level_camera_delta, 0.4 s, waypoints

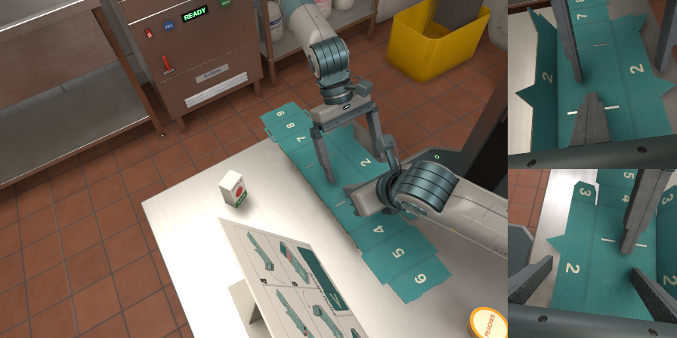R 149 675 491, 21 86 -46, -89 -2 -45, 128. L 126 674 420, -28 80 53, 89 1 46, 0. Camera 692, -11 80 59, 99 14 0

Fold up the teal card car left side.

R490502495499501501500 L501513501499500498500
